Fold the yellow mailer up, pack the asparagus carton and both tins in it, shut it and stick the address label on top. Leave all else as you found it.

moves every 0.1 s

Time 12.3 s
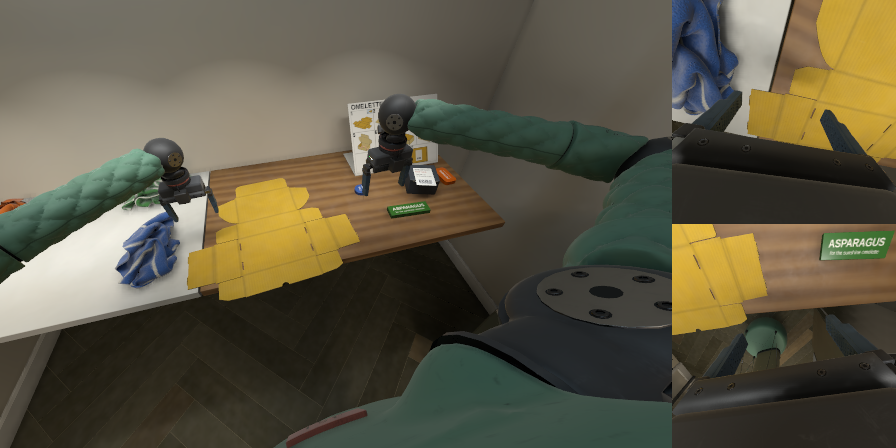C547 R538620396499600499592501539110e655569346 L392647395500600500594500533110e342587277

R502496499501502500500e497496504
R502496499500503499500e496500505
R502497499e496500505
R502498499500502499500e496500505
R502497500e495501505
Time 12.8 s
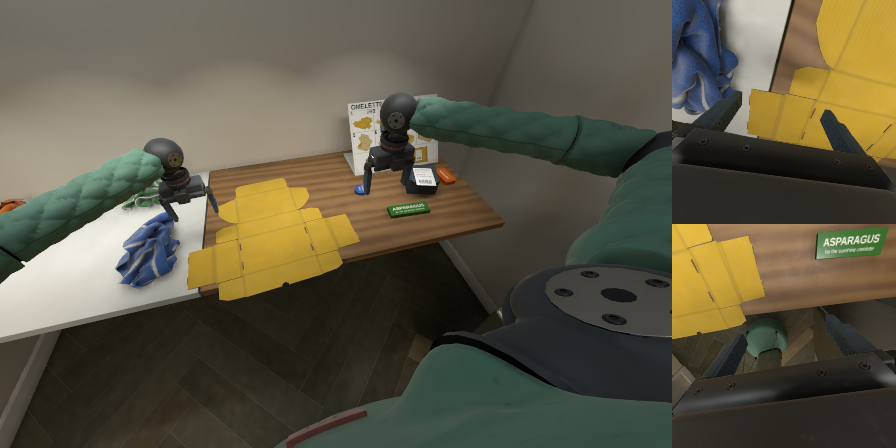C547 R539620397500600500594500535110e655565345 L392647395500600500594500533110e342587278

R501497499500501500500e495501505
R501498499500501500500e495501505
R501498499e495502505
R501497499500501500500e495502505
hold
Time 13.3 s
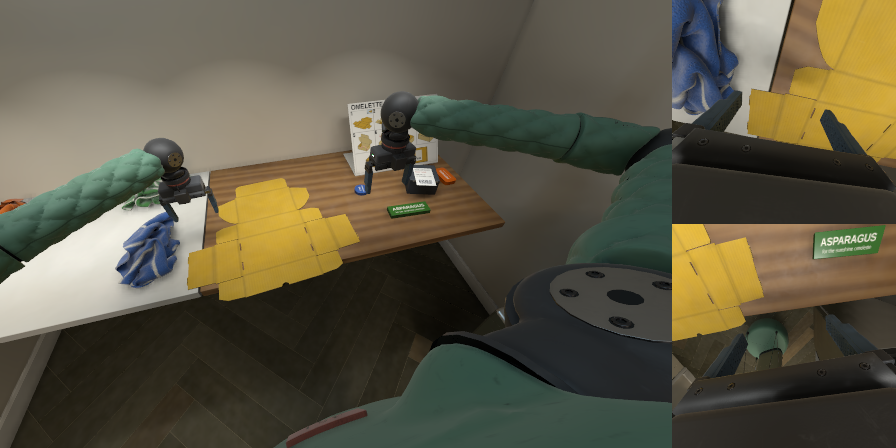C547 R540619397500600500594500534110e656564345 L392647395500600500594500533110e342587277

hold
hold
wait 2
R499498497
R499497496
hold
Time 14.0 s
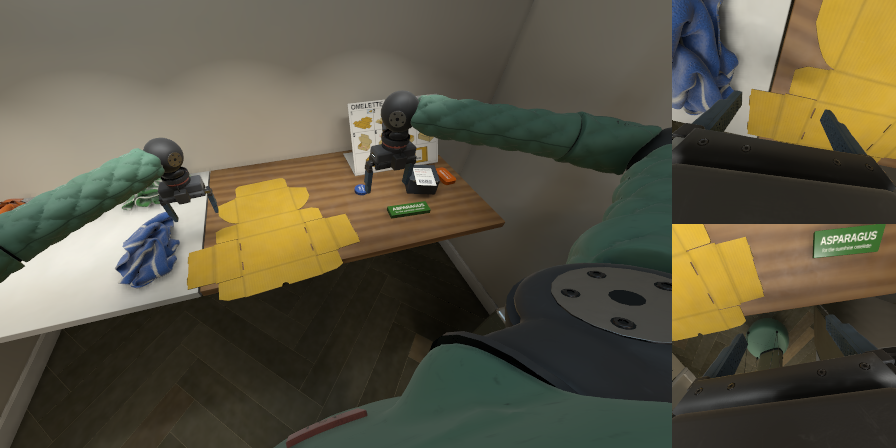C547 R540619397500600500594500534110e656564345 L392647395500600500594500533110e342587277

hold
hold
R474500497500500500497 L500500499500500500478
R448501496501500500493 L500502499500500500460
R432503496 L498504499500500500460
R433503496500500499497e442529544 L498504499500500500460
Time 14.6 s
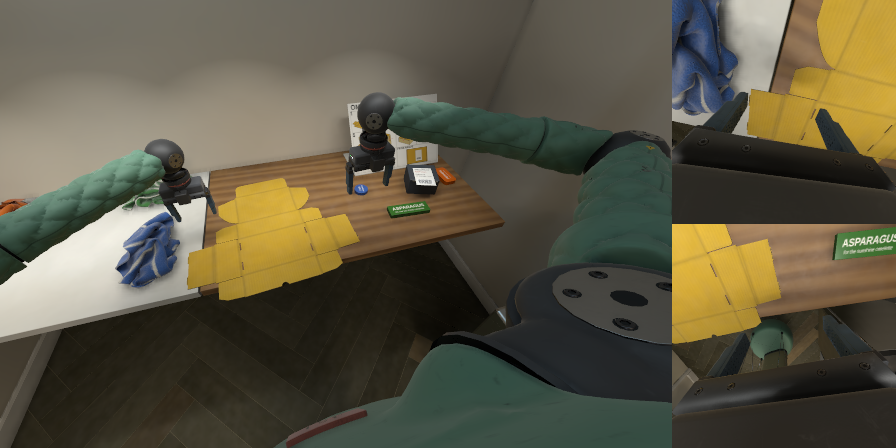C547 R522620396500600500594500534103e642572357 L392648396500600500594500533085e342587278

R435502495 L499503498500500500460
R436501494501500500497 L501501497500500500460
R437502494 L501501497500500500476
R437504494501500501496 L501501498500500500474
R438510495 L500503498
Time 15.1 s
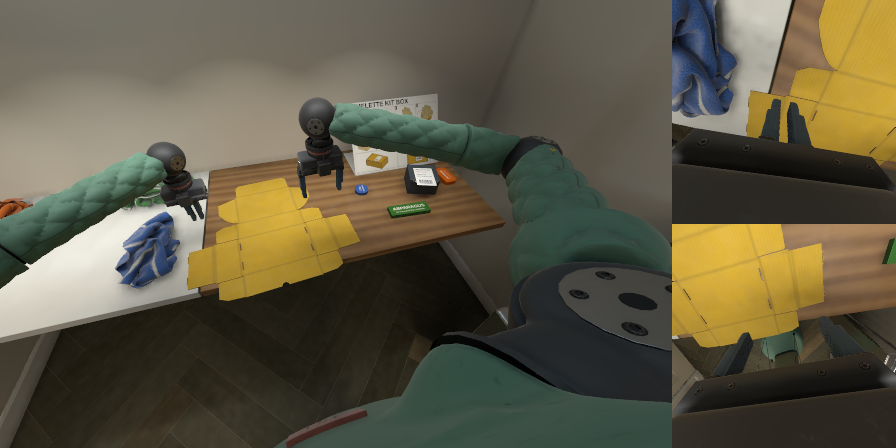C547 R489622394500600500594500533093e613584374 L392650395500600500594500533000e343588277

R441519496e440520519 L500503499
R449532496500500500500e447521513
R458543497500500500497
R467552497
R474552496
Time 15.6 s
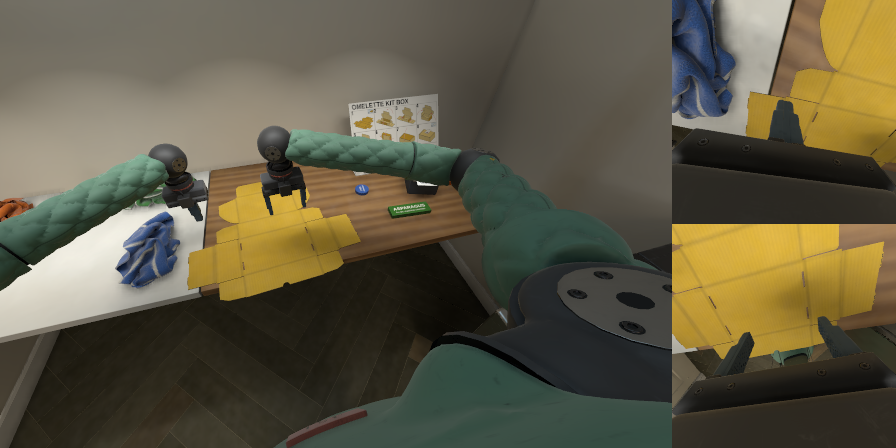C547 R466638393501600500594499533090e590596379 L393651395500600499594500533000e344589277

R486533497 L500498498
hold
R500499499
hold
R500499499
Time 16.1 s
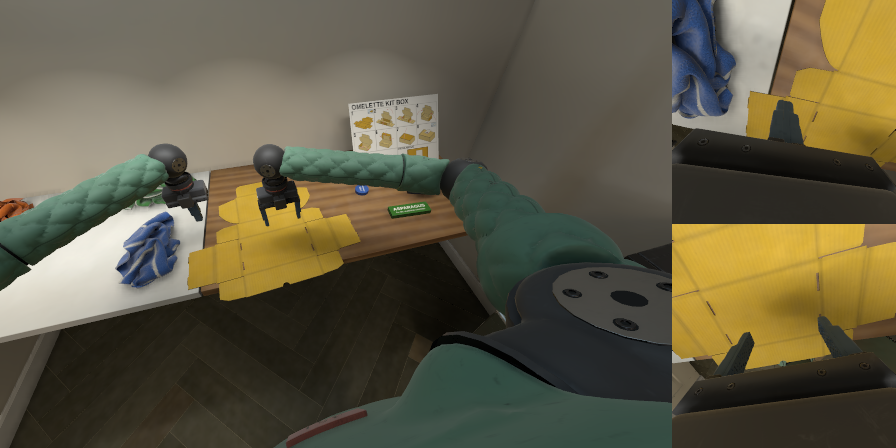C547 R461650392500600500594500533090e586600379 L393651395500600500594500533000e344589277

hold
hold
hold
hold
R508511501 L502517495
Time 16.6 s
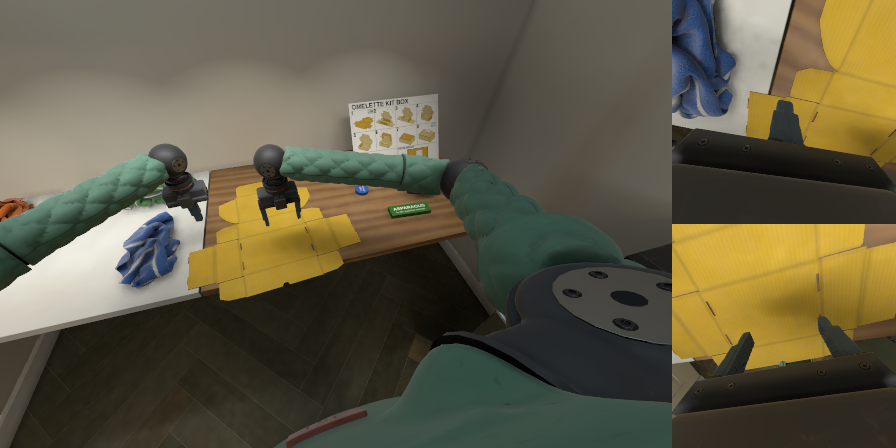C547 R461650393500600500594500533090e587600379 L393652395500600500594500533000e344589277

R515523504 L504536492
R520530506e513508493 L506546490500500501500
R518527507501500501500e511506494 L505541492
R511517504 L504536495501500500500
R504506500 L502529497
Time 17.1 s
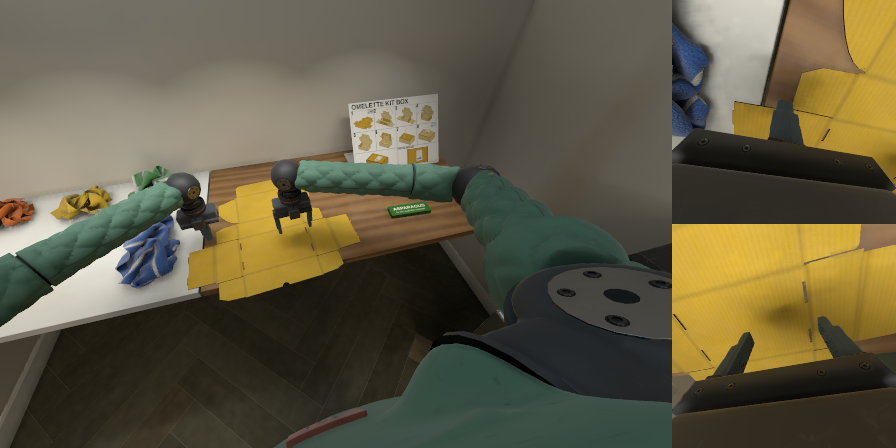C547 R469663396499600500594500533090e594603375 L395673392500600500594500533000e346599275

L501519498
R499500499 L501510499e508504508
R499513498 L505503500
R500527498 L509499502
R501530499 L517498505
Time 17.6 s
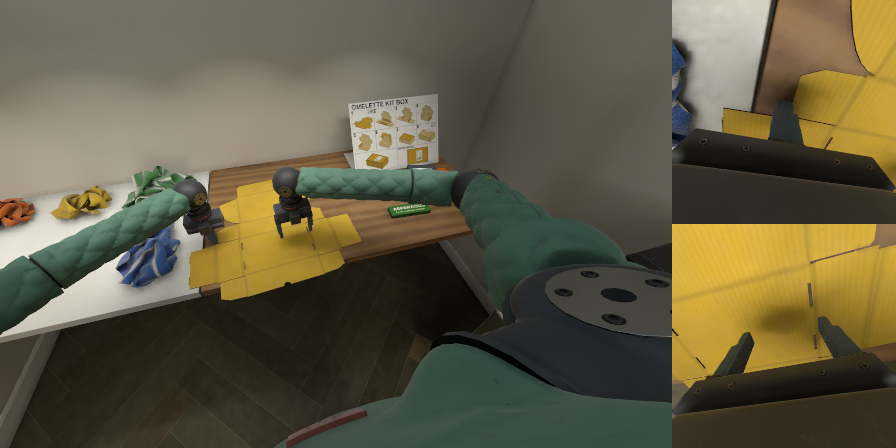C547 R469671396500600501594500533090e594605374 L398678393500600500594500533000e349601277

R500525499 L521497507
R499516499 L513492506
R499509498 L500485504
R499505498 L493479506
R499504498 L494478509
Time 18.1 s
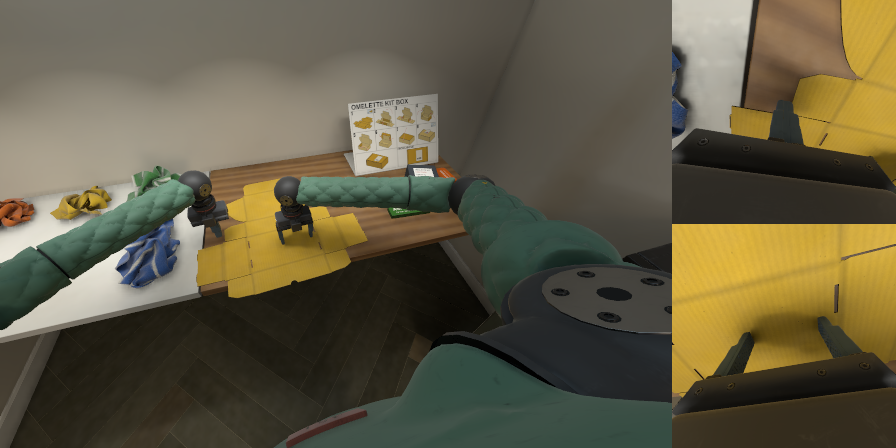C547 R469677396500600501594500533090e593609373 L401673396500600500594500533000e351600280

R500506498 L497485507
R500508498
hold
hold
hold
L499512500
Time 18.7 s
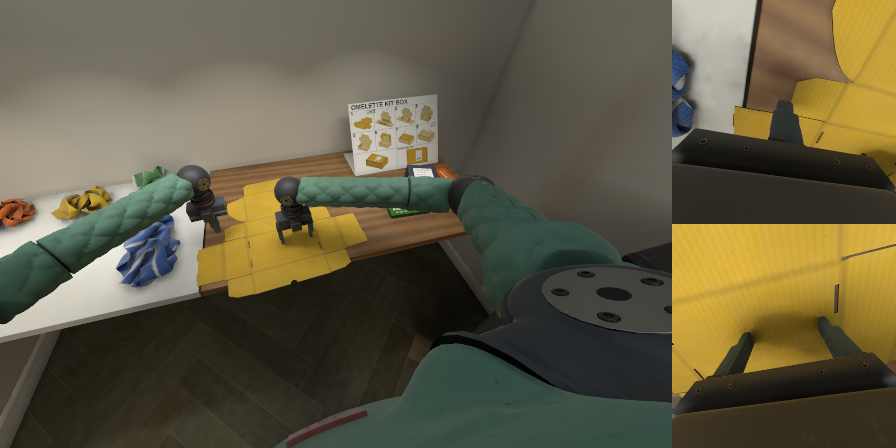C547 R469677397500600501594500533090e593609374 L401670399500600500594500533000e351598283

L499523501500501500500e511510507
L500522500e511510507
L500512500e508506505
L501505499
L502500500
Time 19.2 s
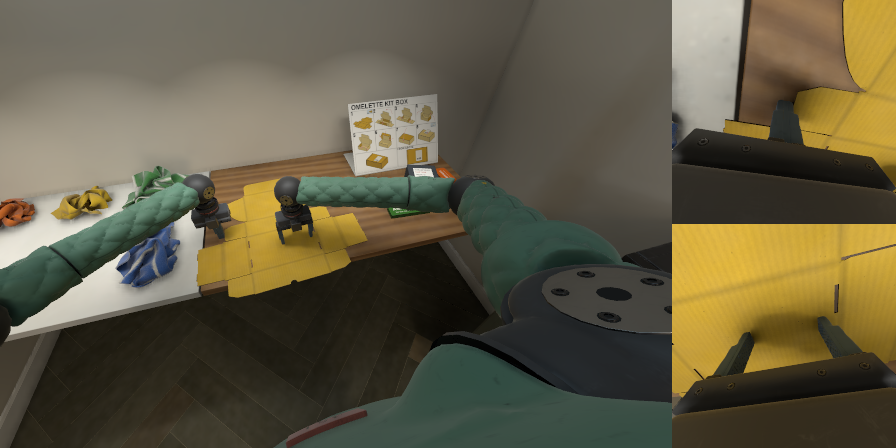C547 R468677397500600501594500533090e592609374 L401678400500600500595500532000e354601284

L504498500
L504498500
L503497500
L503495500
L503492500
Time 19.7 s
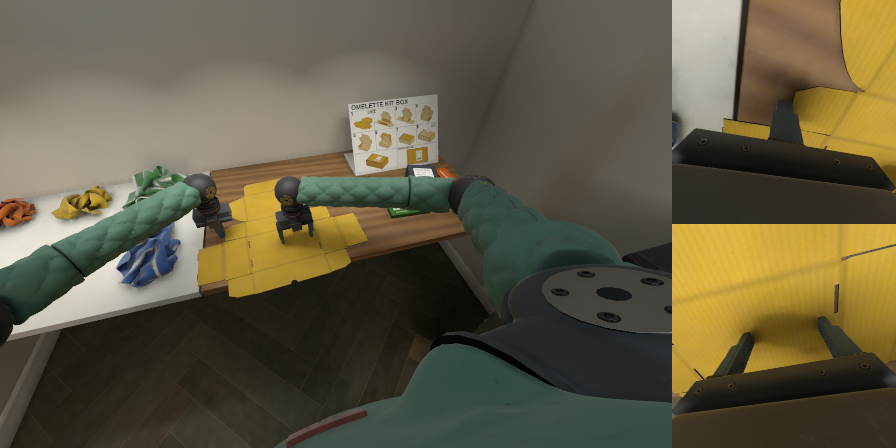C547 R469677397500600501594500533090e593609374 L402678400499600500595501532000e354601284

L503491500
L503491500501500497500
L503490500502500495500
L504489500503500491500
L505489500505500487500
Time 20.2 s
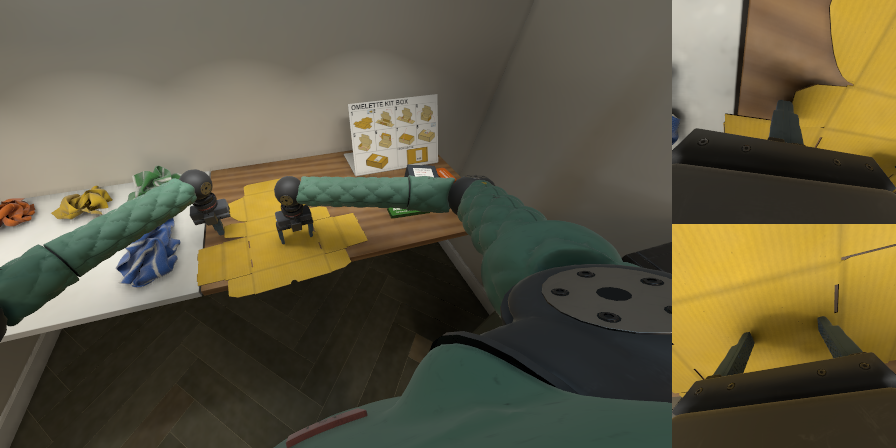C547 R469677397500600501594500533090e593609374 L402674400503600501595497532000e353601282

L506489501507500482500
L507489501508500478500
L508490501507500479500e499518486
L511491502506500481500e502516490
L514492504506500484500
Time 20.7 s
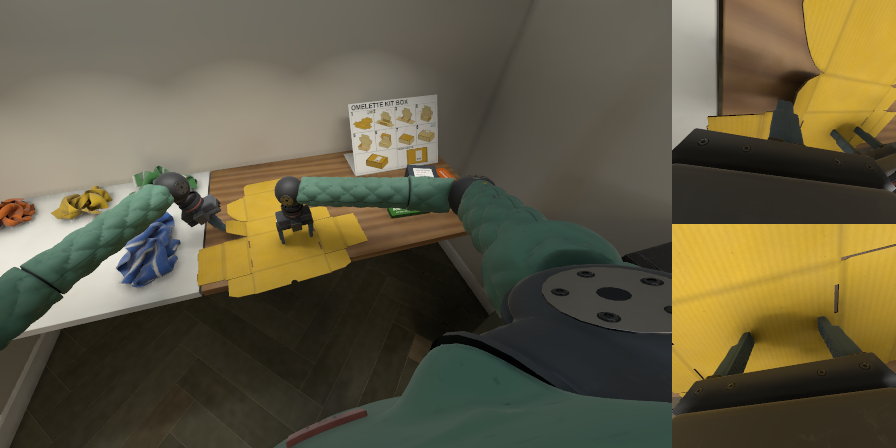C547 R469677397500600501594500533090e593609374 L406669402538592513587460530000e349608273

L516494505505500488500
L520492506501500496500
L524490507498500505500
L527491508497500511500
L527495508496500513500
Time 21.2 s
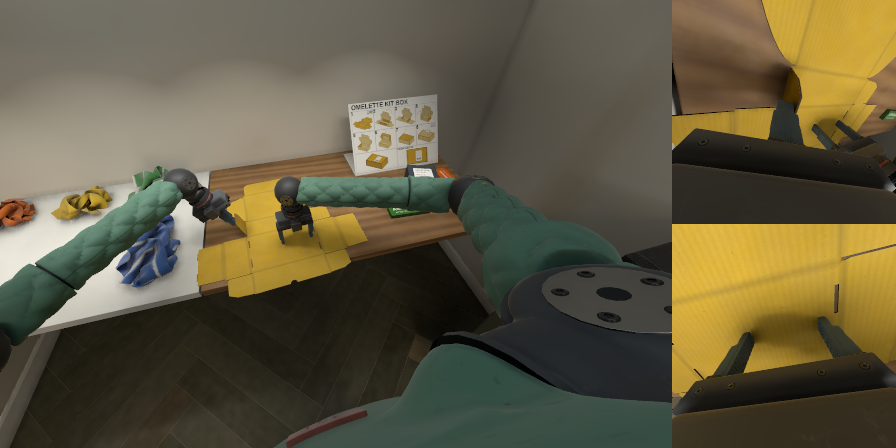C547 R469677397500600501594500533090e593609374 L417665405540591514586458529000e353609278

L526500507496500513500
L525505507496500511500e523489532
L524511507496500510500
L520517506497500509500
L516523504498500508500
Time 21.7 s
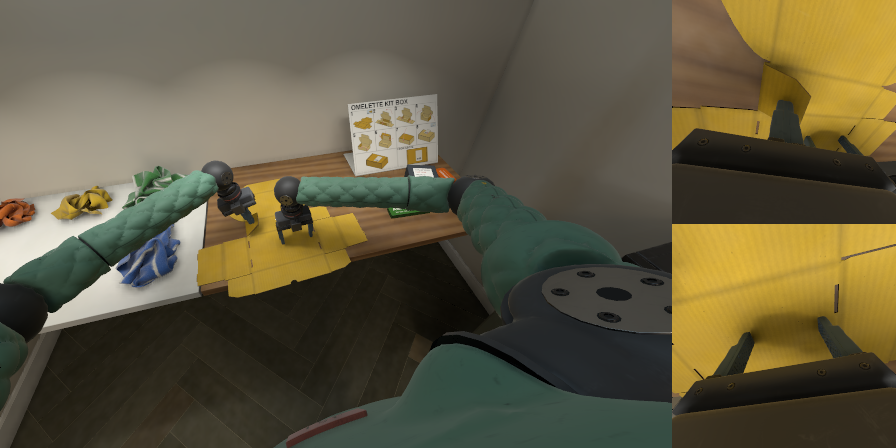C547 R468677397500600501594500533090e592609374 L429670409521598507592478531000e363604291

L510521502498500507500
L499495498498500506500
L488465494498500506500
L480449491498500506500e488472504
L478451485498500506500e484472500
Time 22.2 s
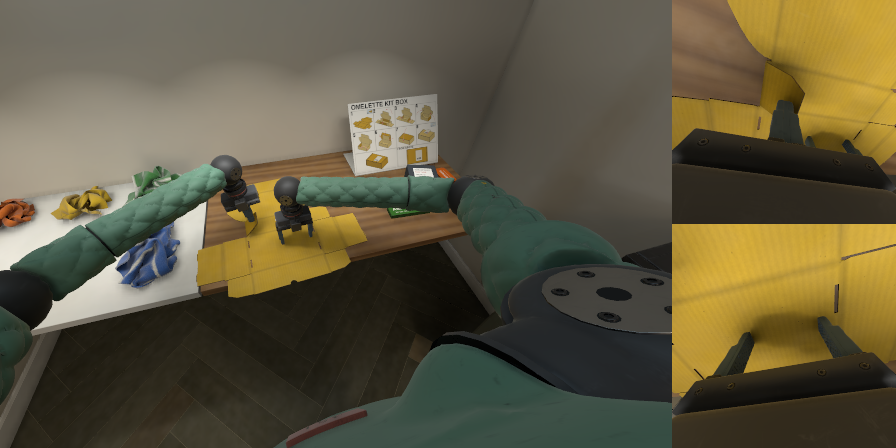C547 R468677396500600501594500533090e592609373 L427664408509600503594490532000e363599294

Re494502501 L474467470498500506500e476480487
L471486455498500506500e470491474
L476500444498500504500e470501467
L486508438498500502500e472507464
L497513438e477510465
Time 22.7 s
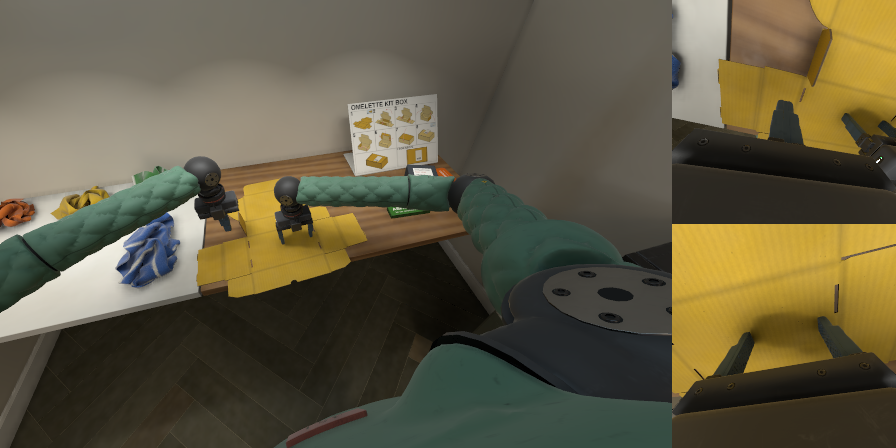C547 R468677397500600501594500533090e592608374 L416656389501600501595499532000e346593279

L502515437
L504515437
L504517436499500500500
L503520442e485510466
L502523448
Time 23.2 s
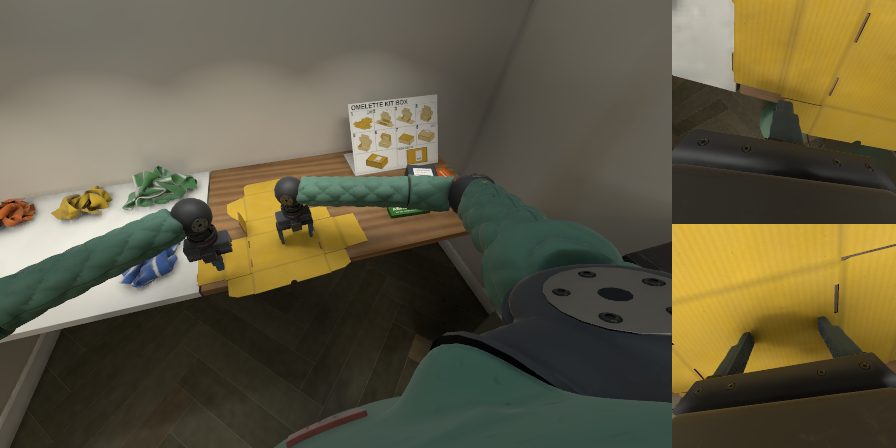C547 R469677397500600501594500533090e593608374 L417665355500600501595500532000e335599259

L501515469
L501506488
hold
R500508498
hold
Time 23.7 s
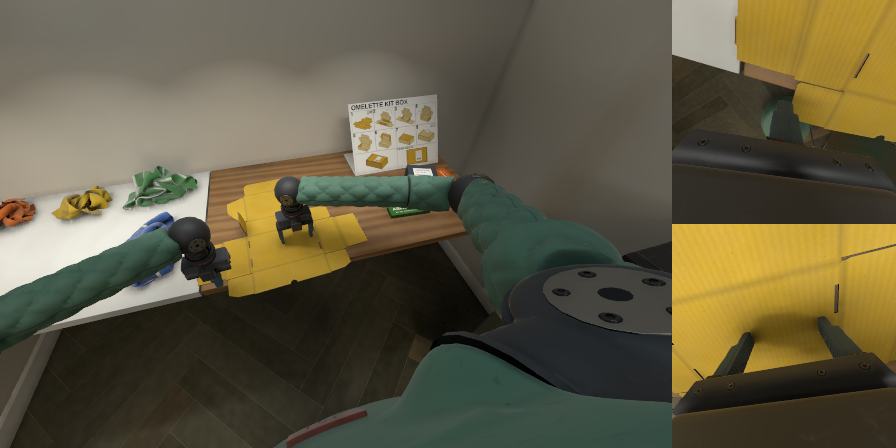C547 R469677397500600501594500533090e592608375 L418670347500600500595500532000e333601254

hold
L501512499
L502524499500501500500
L502522499
L500512500
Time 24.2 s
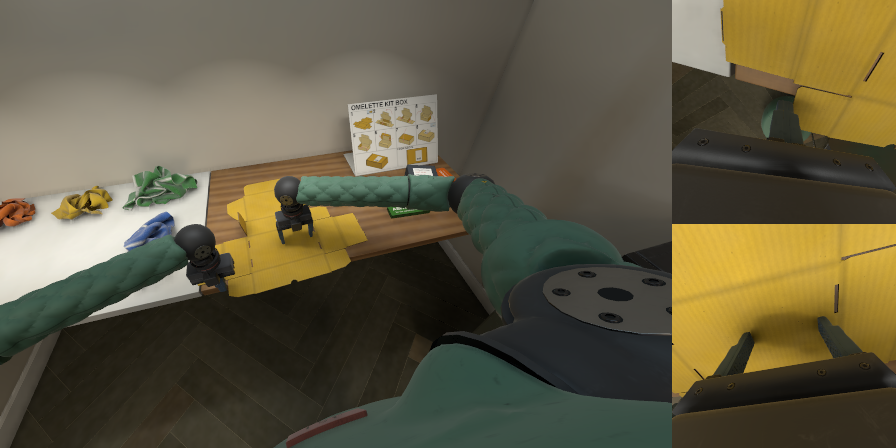C547 R469677397500600501594500533090e592608375 L418677347500600500595500531000e335604254

L501504500
L503501500
L504499501
L504499500
L503497500
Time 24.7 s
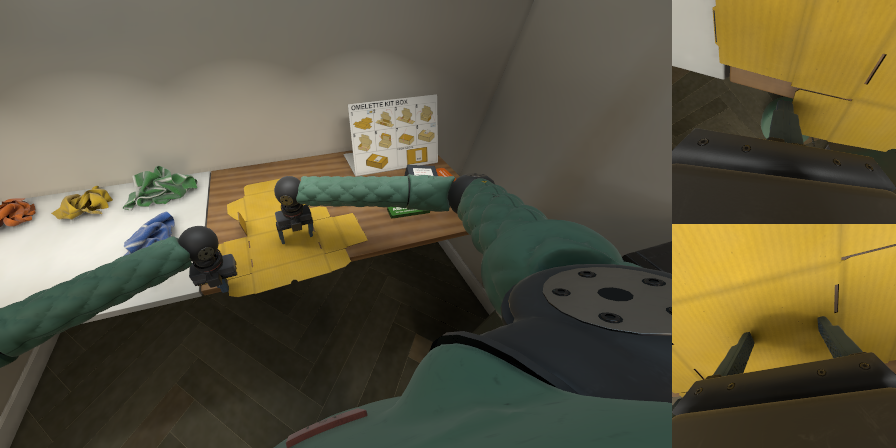C547 R469677397500600501594500533090e593608375 L419678348500600500595501532000e336605255

L503495500
L503493500
L504492500501500499500
L504491500501500497500
L504490500502500495500
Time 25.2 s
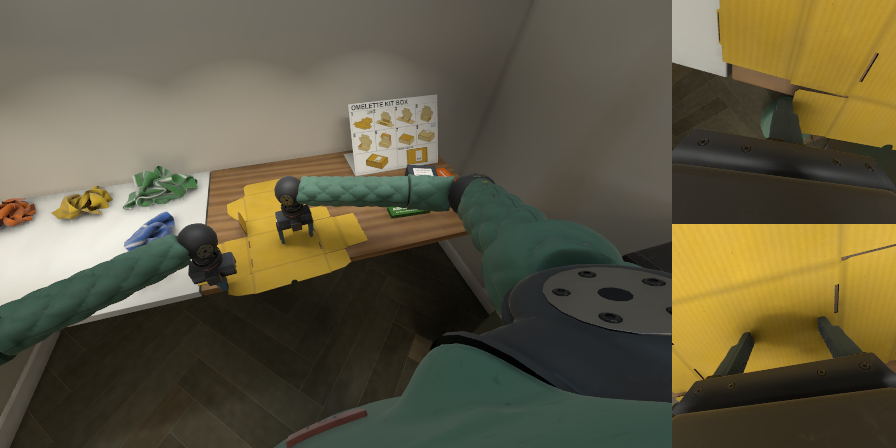C547 R469677397500600501594500533090e593608375 L420675348500600500595500532000e336604255

L504490501503500491500
L505490501505500487500e494502484
L506489501507500482500e492504476
L508489502508500479500
L510490502507500479500
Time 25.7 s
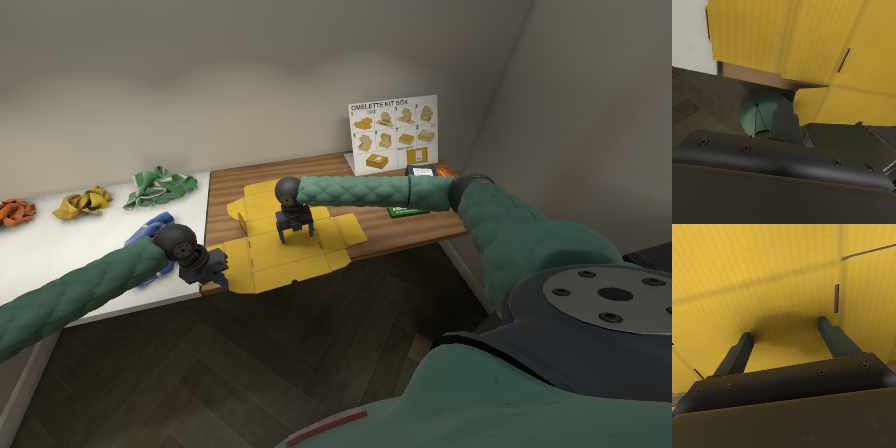C547 R469677398500600501594500533090e593608375 L422670348525596509591473531000e331606244

L511491503506500481500
L515493504506500483500
L518495506505500488500
L521492507501500497500
R500508498500501500500 L525490507498500505500
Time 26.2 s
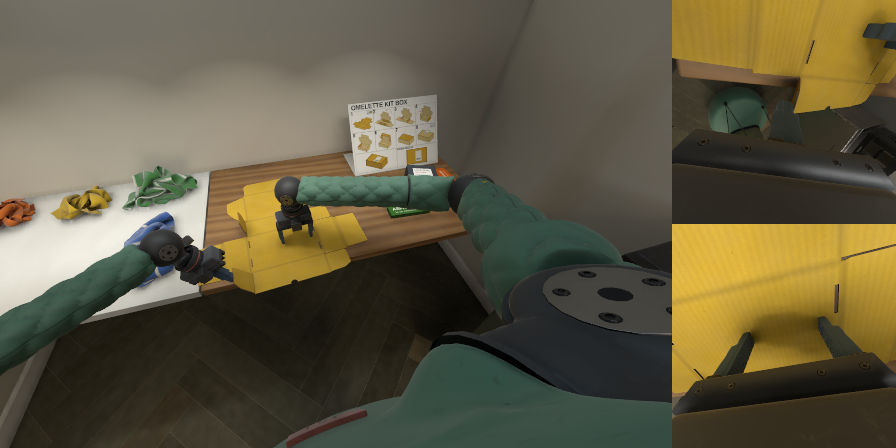C547 R469677398500600501594500534090e593608375 L429667351546587516583451528000e332610239

L527492508497500511500
L528495508496500513500e516494547
L526501508496500513500
L526505508496500512500
L524512507496500510500
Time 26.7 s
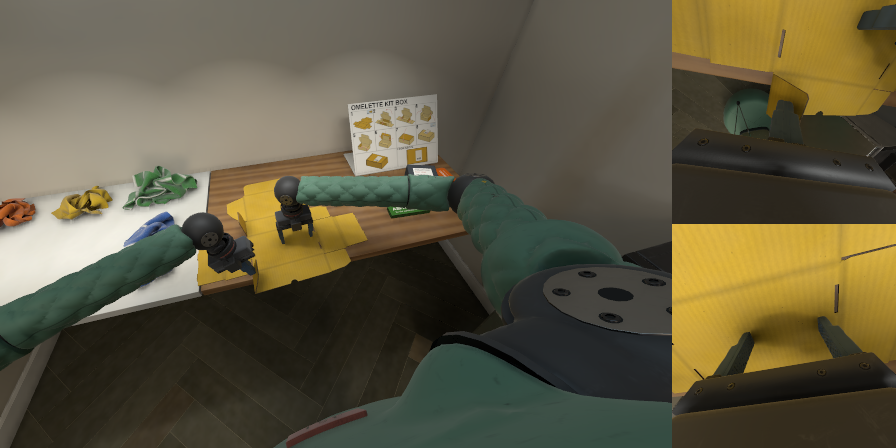C547 R468677397500600501594500533090e592608375 L442666355527596509591471530000e340609259

R499507497 L521517506497500508500
R498502496 L516522504498500507500
R500495495500502500485 L510520502498500507500
R509484492 L498495498498500507500
R522473491500501500466 L489465495498500506510e495477511
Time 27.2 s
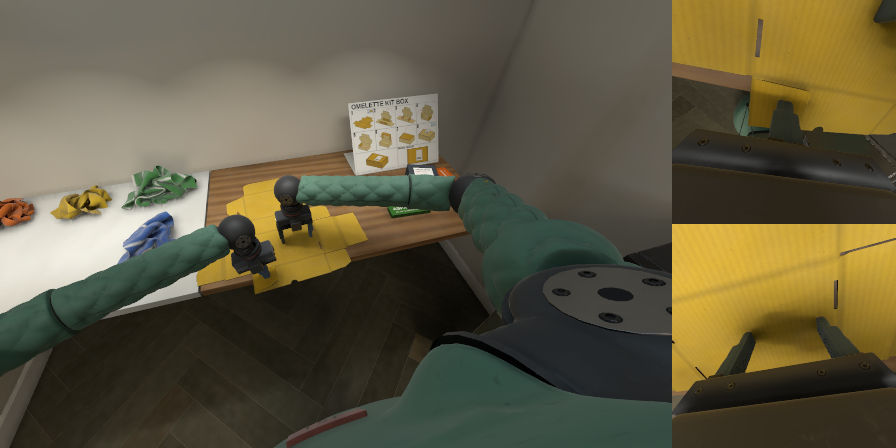C547 R470675395500600500595500532076e594607373 L449673356514599504594486532000e348611269

R536474487 L485448497498500506508e492467513
R545484484500501500481 L489452503498500506533
R551494482 L497469521498500506500
R551499482500500500481 L504491537498500506540
R551502482 L507508545498500505540
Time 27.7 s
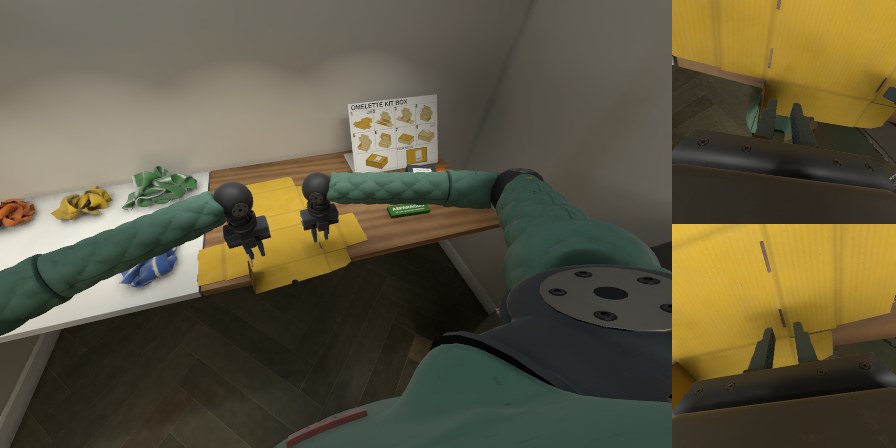C547 R493668388499600501595500531018e617600367 L446656365503600501595497532032e350599281

R551502481500500500482 L505517545499500503540
R551501480e543479480 L501526545500500501534e530506528
R548499480 L499532541501500500520
R529498487 L498535529
R510499494 L499534516
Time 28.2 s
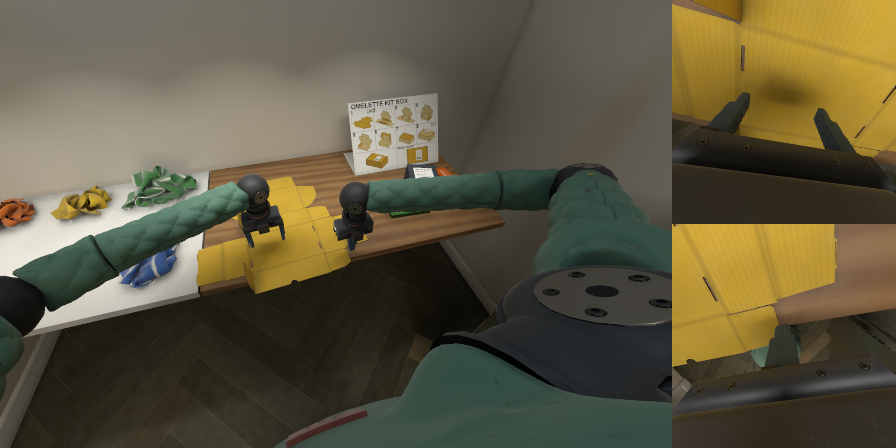C547 R516669379499600501595501531000e638589355 L446670386500600499595500532091e362602292

R500499499499500499500 L498525506
L499515501
R499499499 L500506500
L501504498
L501506498
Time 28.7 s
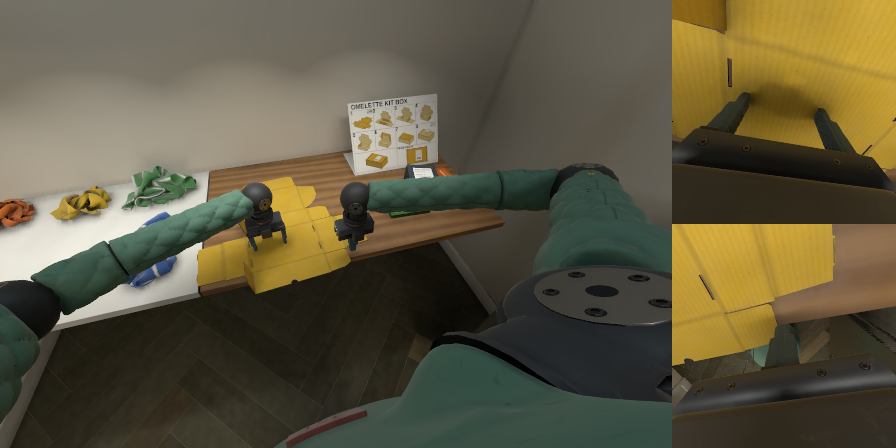C547 R516669379500600500595500531000e638589356 L446677389500600500595500532091e365605292

L501508498
hold
hold
hold
hold
R500499500
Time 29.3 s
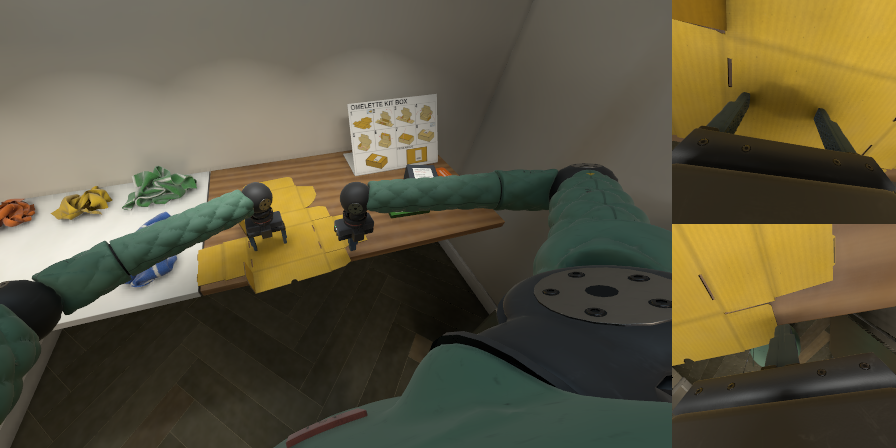C547 R516669380500600500595500531000e638589357 L446677389500600500595500532091e365606293

hold
hold
hold
R499511501500499500500
R499523502
R499522501500499500500
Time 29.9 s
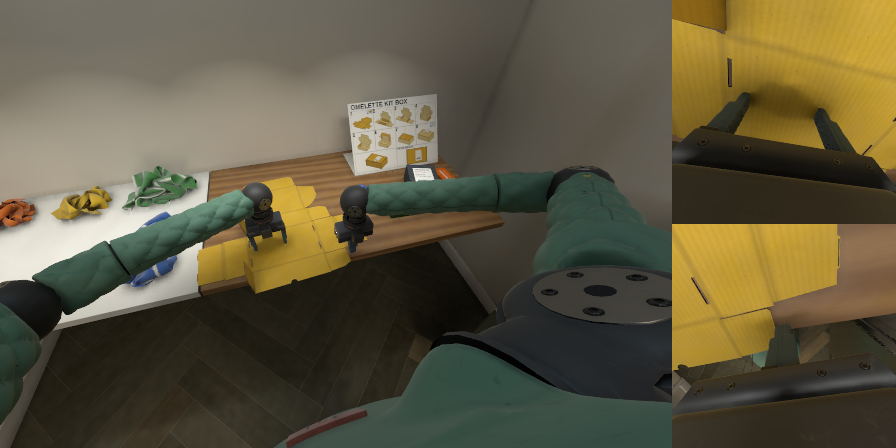C547 R516675381500600500595500532000e637592357 L446677390500600500595500532091e365606293

R499511500
R498504498
R497500497
R496499497
R496498498
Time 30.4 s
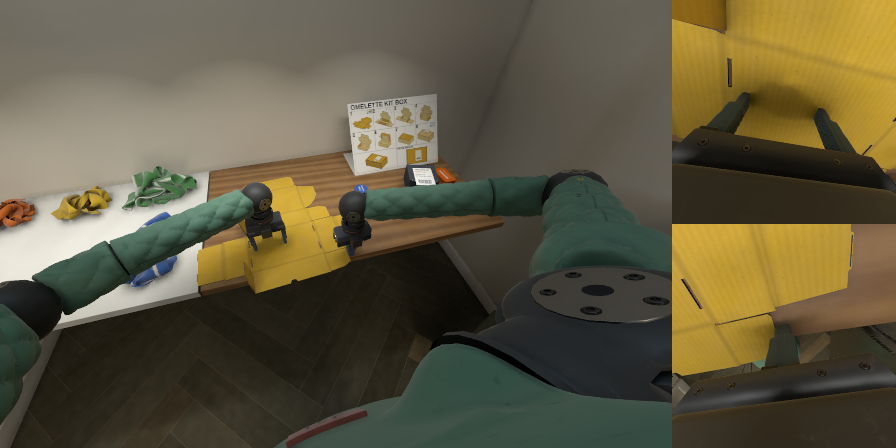C547 R515678380500600500595500533000e636593357 L446677390500600500595500532091e365606293

R497497498
R497495498
R497493498
R497492498
R497491498500500502500
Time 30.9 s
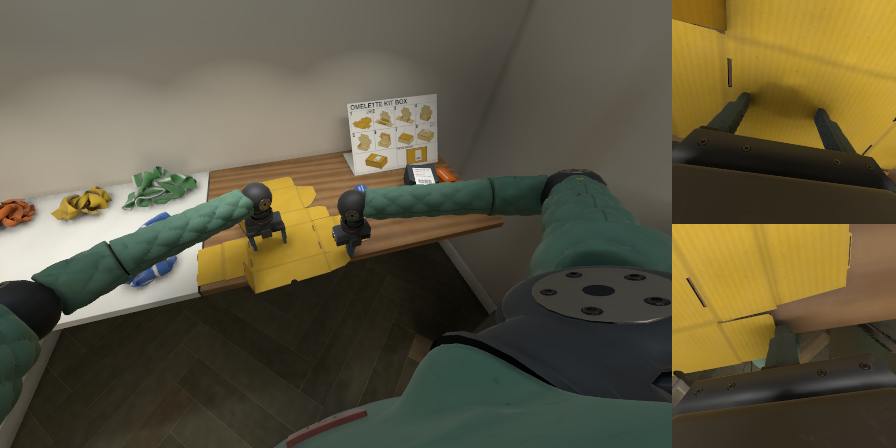C547 R515676380500600500595500532000e635593357 L446677389500600500595500532091e365606293

R496490498499500505500
R496489498497500509500
R495489498496500513500
R494489497494500517500
R493488496493500521500
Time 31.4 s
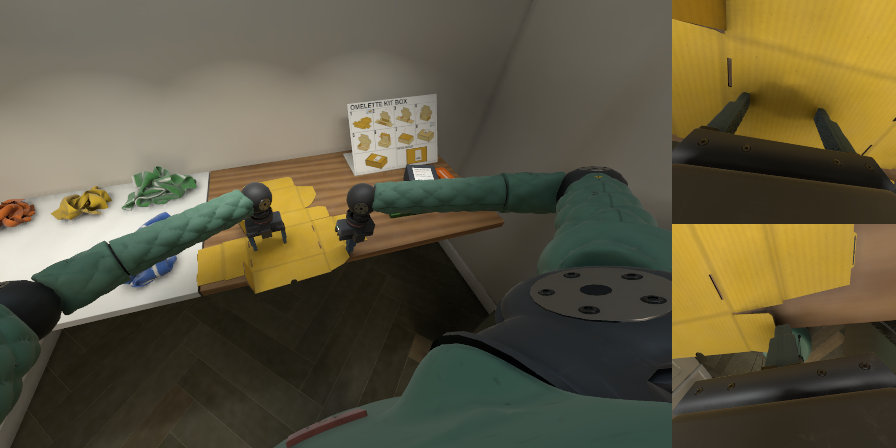C547 R513671380483598494593518532000e642589353 L446677389500600500595500532090e365606293

R491489496493500522500
R489490496493500520500 L501508498500500500500
R486492495494500516500
R482494494496500512500e499502500
R477494492499500503500
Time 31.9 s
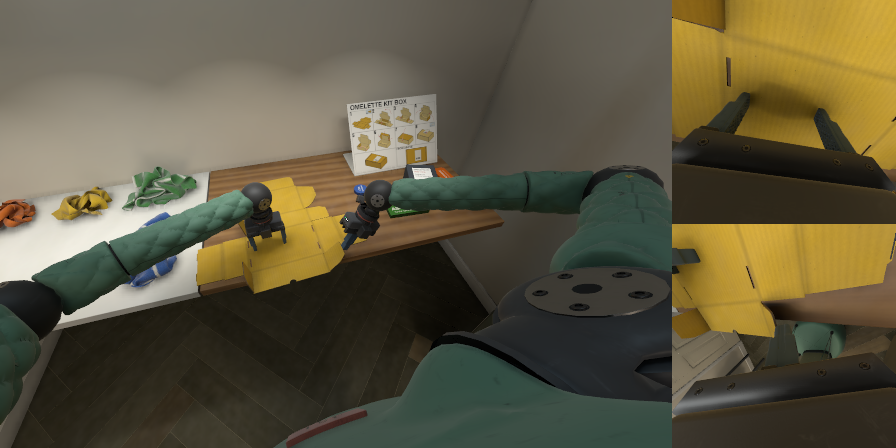C547 R508667378454587484583549528000e648585348 L445677390500600500595500532091e364606294

R472494490502500495500
R471492489504500489500
R474495490505500487500 L499508497
R474500489505500487500
R475505489505500488500
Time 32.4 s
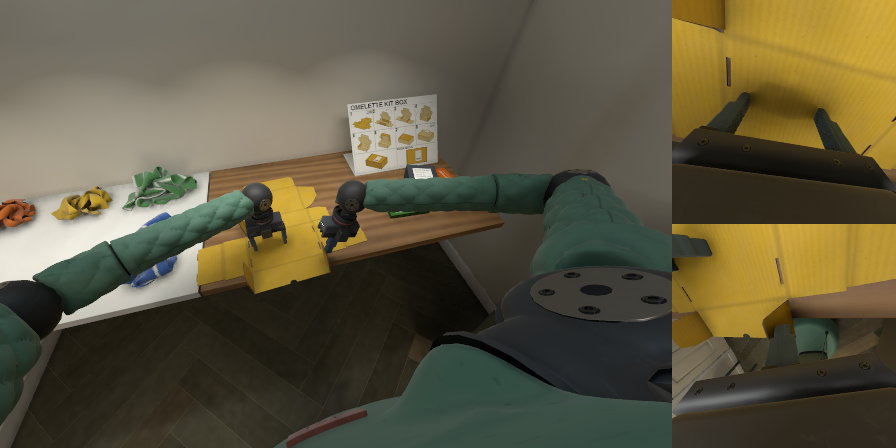C547 R495665373469594489589533531000e634594357 L446678390500600500595500532091e365606293

R476511490504500490500
R478517491503500492500
R483523493502500492500e468519513
R489521495503500492500
R501495500503500493500
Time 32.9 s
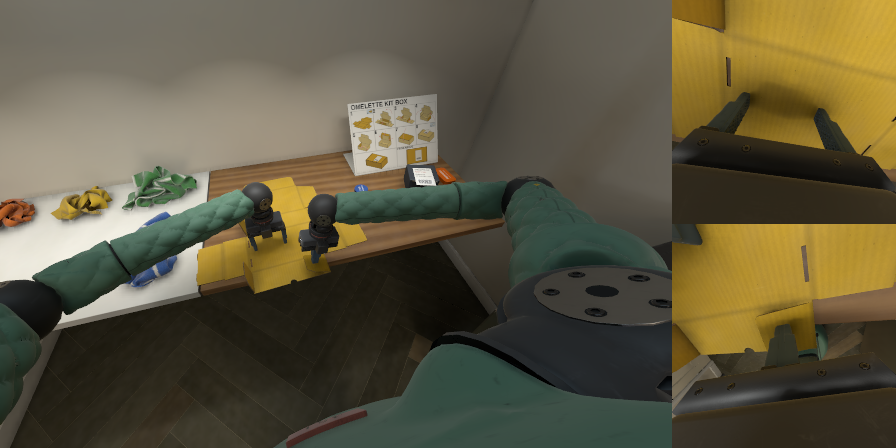C547 R485674370484599495593517532000e619604364 L447677389500600500595500532091e365606293

R511466502502500494500
R519451501502500494500
R523452495502500494500
R529470479502500493500
R532493465502500493500e516491493
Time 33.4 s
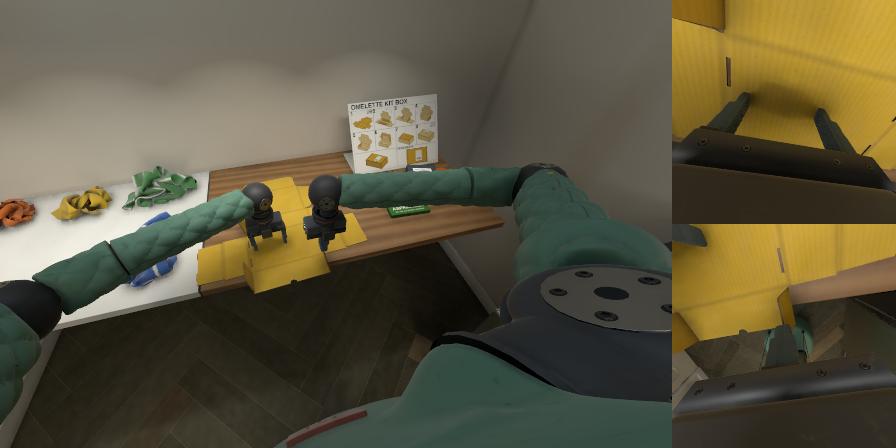C547 R495656368495600499594505532000e623595365 L446677389500600500595500532091e365606293

R525518470502500495500e511501492
R513532487501500497500e504509494
R502524502
R496505511
R494492513
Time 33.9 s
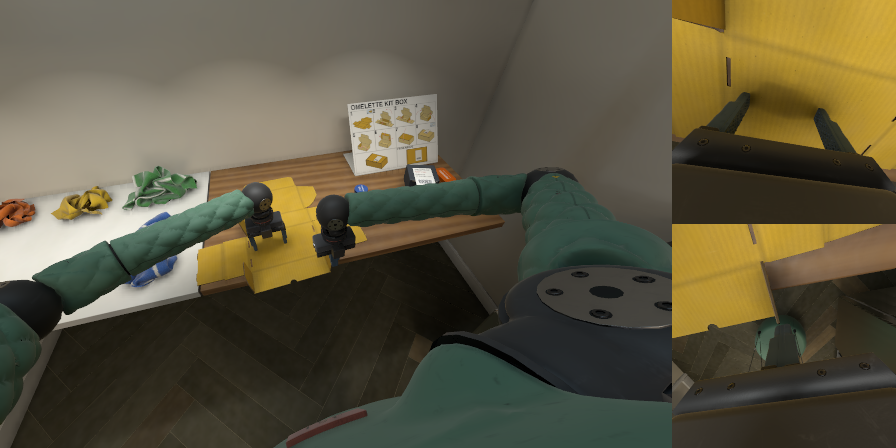C547 R501665362500600500595500533000e626596363 L446677390500600500595500532091e365606293

R494487513
R494485514
R494485517
R493488520
R492489523
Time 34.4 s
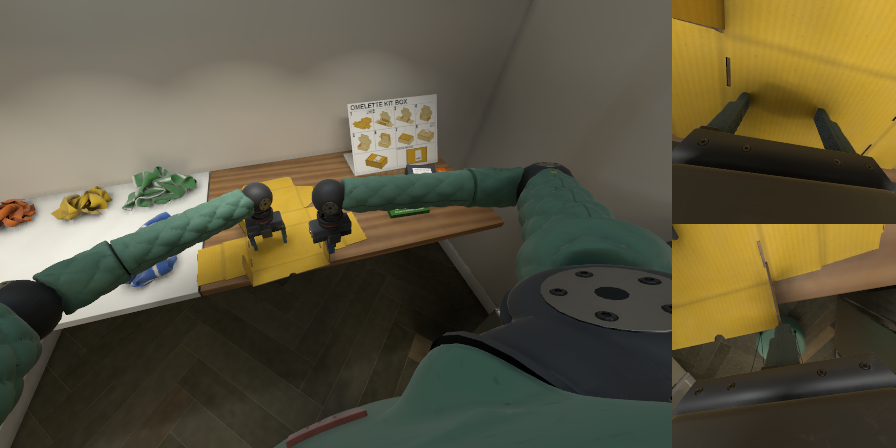C547 R498658370500600500594500533000e624594366 L446677390500600501595500533090e365606294

R491492525
R490496525
R490500524
R491503524e487501507
R492507524
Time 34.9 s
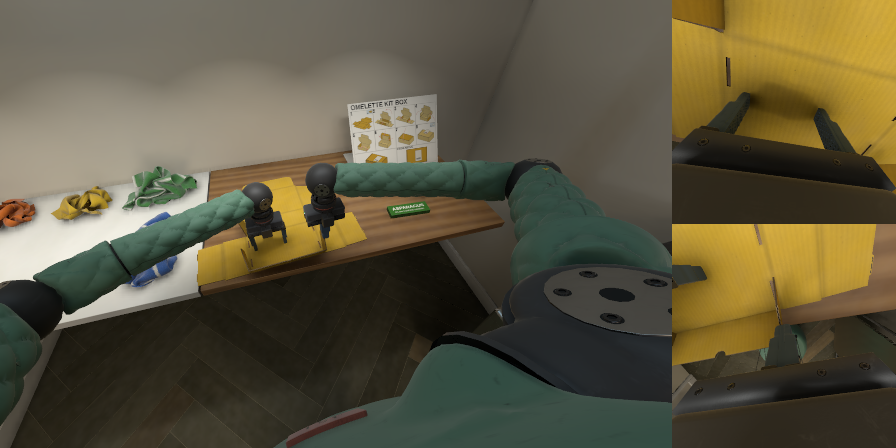C547 R494656383500600500595500533000e619594369 L446677390500600501595500533090e365606294

R492510523
R492513520
R493512518
R498497506
R504482499
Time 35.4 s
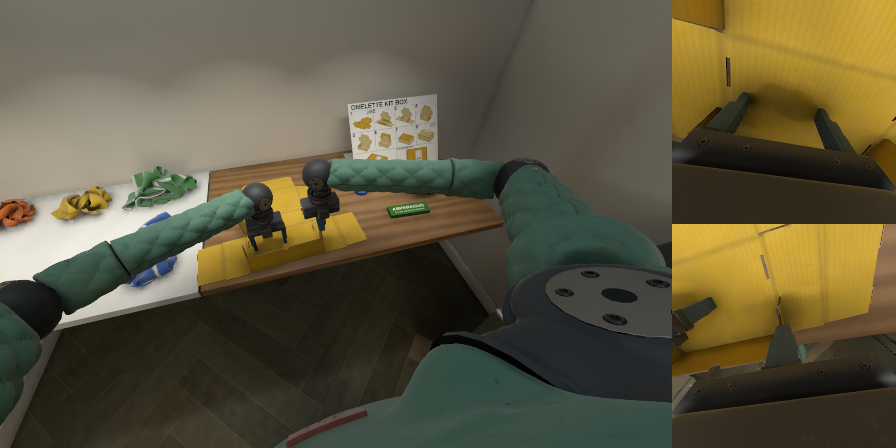C547 R491659392500600500595500533000e615595370 L447677390500600500595500533090e365606293

R509482515
R512490537
R512503551e497494504
R510511553
R507516553
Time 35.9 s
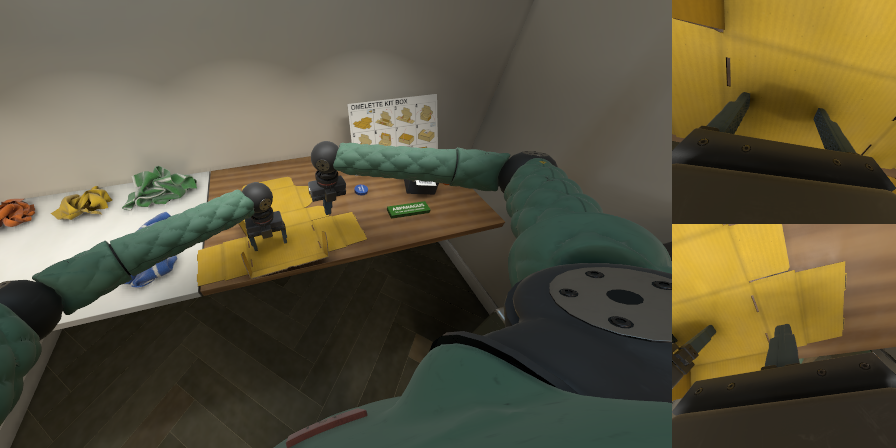C547 R496657411500600500595500533000e616591371 L446677389500600500595500532090e365606293

R505520552
R503525547
R502528540
R501519524
hold
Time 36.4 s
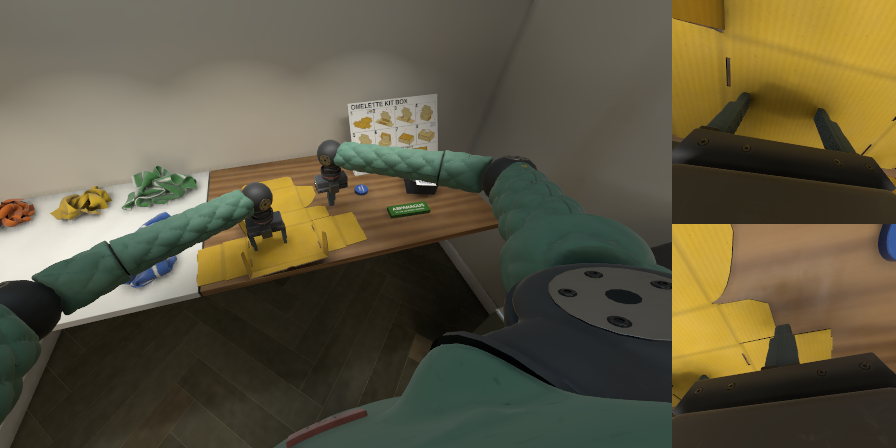C547 R499669433500600500595500533000e609595372 L447677389500600500595500533090e365606292

hold
hold
hold
hold
R497512500
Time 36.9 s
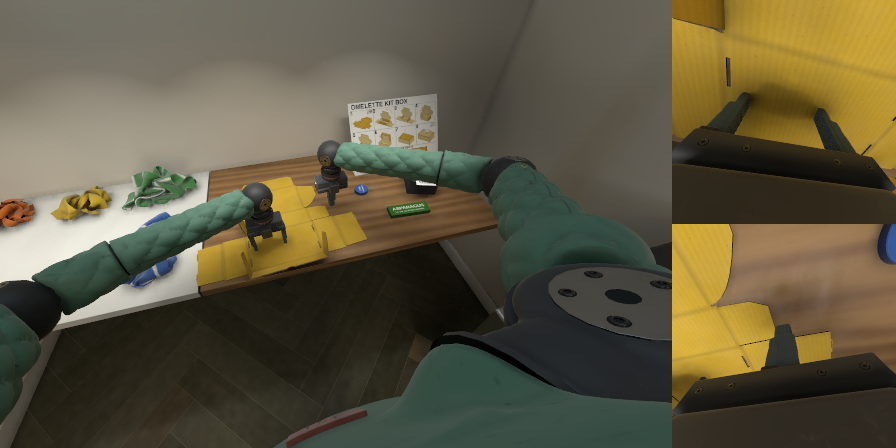C547 R499669433500600500595500533000e609595373 L446677389500600500595500533090e365606293

R495524500500499500500
R496523499e486510502
R497511499
R497503499
R497500498
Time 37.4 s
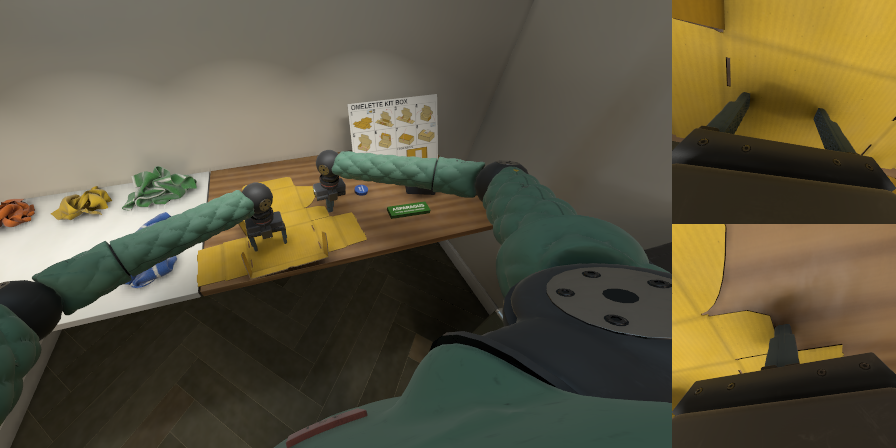C547 R497678433500600500594500533000e606598373 L447678389500600500595500533090e365606293

R496499497
R496499497
R496497498
R497495498
R497493498
